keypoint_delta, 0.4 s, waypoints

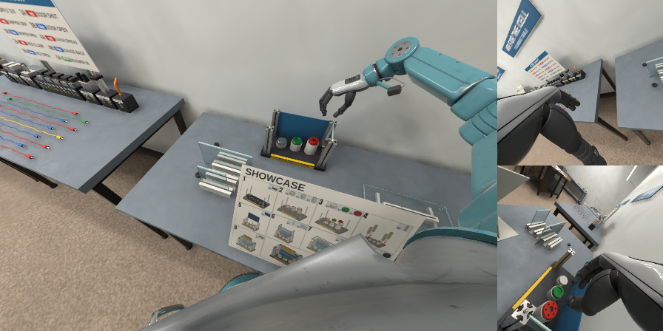R 300 358 526, -5 100 2, -94 -5 35, 23, tips 15 28 124, 24 66 125, 7 66 125. L -479 177 141, 0 100 0, 34 0 -94, 96, tips 15 12 123, 21 -106 124, 4 -106 125. Base. Head -20 52. Camera 1390, 0 79 62, 100 0 0

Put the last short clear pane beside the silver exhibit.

R378513476492500484510498526t500499500i500501500m500501500 L500500500 B500500500
